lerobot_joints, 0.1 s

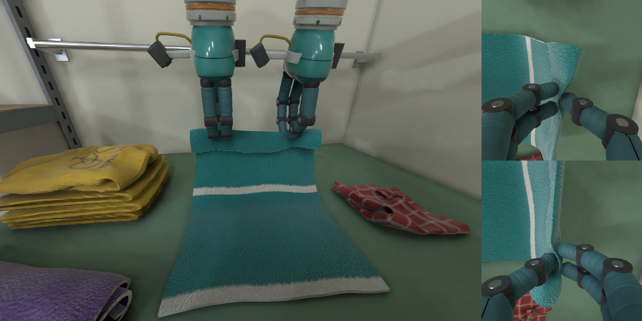R joints 93 50 -72 102 80 -84 65, 507 -94 1001, 27 2 -96, 95 12 28, 1, tips 0 -13 146, 12 4 146, -12 5 146. L joints 115 42 -98 98 94 -68 -95, 496 37 1002, 27 1 -96, 96 10 27, 1, tips 0 7 145, 12 -11 146, -12 -11 146. Torso joints 482. Base. Head 0 24. Camera 201 0 1071, 91 0 -41, 0 -100 0
{"right_j1.pos": 93.5, "right_j2.pos": 50.1, "right_j3.pos": -71.5, "right_j4.pos": 102.2, "right_j5.pos": 80.2, "right_j6.pos": -84.1, "right_j7.pos": 65.5, "right_grip.pos": 1, "right_thumb_x.pos": 0.0, "right_thumb_y.pos": -13.0, "right_thumb_z.pos": 145.5, "right_index_x.pos": 11.5, "right_index_y.pos": 4.5, "right_index_z.pos": 146.1, "right_middle_x.pos": -11.5, "right_middle_y.pos": 5.2, "right_middle_z.pos": 146.1, "left_j1.pos": 115.4, "left_j2.pos": 42.0, "left_j3.pos": -97.5, "left_j4.pos": 98.4, "left_j5.pos": 93.5, "left_j6.pos": -68.2, "left_j7.pos": -94.7, "left_grip.pos": 1, "left_thumb_x.pos": 0.0, "left_thumb_y.pos": 7.0, "left_thumb_z.pos": 144.8, "left_index_x.pos": 11.5, "left_index_y.pos": -10.9, "left_index_z.pos": 146.1, "left_middle_x.pos": -11.5, "left_middle_y.pos": -10.6, "left_middle_z.pos": 146.3, "t1.pos": 481.6, "forward.pos": 0.0, "left.pos": 0.0, "turn_left.pos": 0.0, "pan.pos": -0.1, "tilt.pos": 24.0}

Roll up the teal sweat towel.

{"right_j1.pos": 92.7, "right_j2.pos": 49.1, "right_j3.pos": -72.0, "right_j4.pos": 99.9, "right_j5.pos": 79.2, "right_j6.pos": -83.2, "right_j7.pos": 64.1, "right_grip.pos": 0, "right_thumb_x.pos": 0.0, "right_thumb_y.pos": -1.8, "right_thumb_z.pos": 140.7, "right_index_x.pos": 11.5, "right_index_y.pos": -3.6, "right_index_z.pos": 142.6, "right_middle_x.pos": -11.5, "right_middle_y.pos": -1.5, "right_middle_z.pos": 143.3, "left_j1.pos": 114.0, "left_j2.pos": 41.2, "left_j3.pos": -97.9, "left_j4.pos": 96.3, "left_j5.pos": 92.8, "left_j6.pos": -67.5, "left_j7.pos": -96.0, "left_grip.pos": 0, "left_thumb_x.pos": 0.0, "left_thumb_y.pos": -1.9, "left_thumb_z.pos": 140.6, "left_index_x.pos": 11.5, "left_index_y.pos": -4.6, "left_index_z.pos": 143.7, "left_middle_x.pos": -11.5, "left_middle_y.pos": -3.2, "left_middle_z.pos": 143.4, "t1.pos": 481.7, "forward.pos": -0.2, "left.pos": 0.0, "turn_left.pos": 0.0, "pan.pos": -0.1, "tilt.pos": 23.9}
